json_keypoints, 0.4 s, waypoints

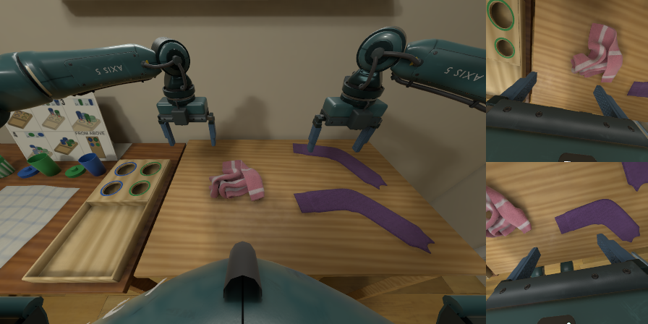R 447 -237 337, 0 0 -100, 0 -100 0, 110. L 498 145 318, 0 0 -100, 0 -100 0, 110. Base. Head 0 43. Camera 113 -1 596, 73 0 -68, 0 -100 0
{"right": {"points": [447.0, -237.4, 457.4, 446.9, -172.2, 337.5, 446.8, -302.2, 337.3]}, "left": {"points": [498.5, 145.3, 438.2, 498.4, 80.4, 318.2, 498.3, 210.4, 318.2]}, "base": [0.0, 0.0, 0.000], "head": [-0.001, 0.752]}

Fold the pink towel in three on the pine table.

{"right": {"points": [446.2, -236.9, 458.0, 446.2, -171.8, 338.0, 446.0, -301.8, 338.0]}, "left": {"points": [497.6, 145.8, 438.6, 497.7, 80.7, 318.6, 497.6, 210.7, 318.6]}, "base": [10.4, -4.5, 0.005], "head": [0.002, 0.734]}
